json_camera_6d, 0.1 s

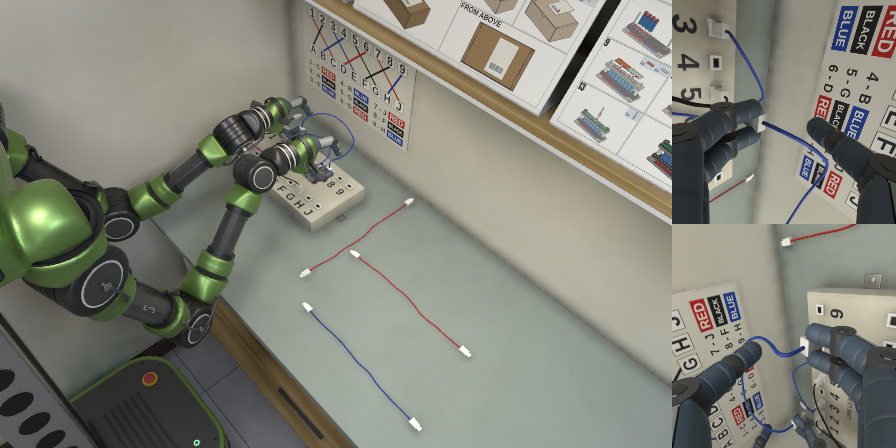R -12 -150 1469, 56 7 82, -52 80 29, 35, tips 0 -27 145, 12 25 147, -12 25 146. L -86 -269 1600, 56 0 83, 44 -85 -29, 36, tips 0 27 146, 12 -26 147, -12 -26 146. Base. Camera 1218, 0 -65 -76
{"right": {"position": [-0.012, -0.150, 1.469], "rotation": [0.640, 0.595, -0.487, -0.522, 0.801, 0.293], "gripper": 0.035, "thumb": [0.000, -0.027, 0.145], "index": [0.012, 0.025, 0.147], "middle": [-0.012, 0.025, 0.146]}, "left": {"position": [-0.086, -0.269, 1.600], "rotation": [-0.706, -0.523, 0.477, 0.435, -0.852, -0.290], "gripper": 0.036, "thumb": [0.000, 0.027, 0.146], "index": [0.012, -0.026, 0.147], "middle": [-0.012, -0.026, 0.146]}, "base": [0.000, 0.000, 0.000]}

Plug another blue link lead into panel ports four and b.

{"right": {"position": [-0.012, -0.150, 1.469], "rotation": [0.640, 0.595, -0.487, -0.522, 0.801, 0.292], "gripper": 0.035, "thumb": [0.000, -0.027, 0.146], "index": [0.012, 0.023, 0.146], "middle": [-0.012, 0.027, 0.147]}, "left": {"position": [-0.086, -0.269, 1.601], "rotation": [-0.706, -0.523, 0.477, 0.435, -0.852, -0.290], "gripper": 0.036, "thumb": [0.000, 0.028, 0.145], "index": [0.012, -0.028, 0.147], "middle": [-0.012, -0.024, 0.146]}, "base": [0.005, 0.007, 0.000]}
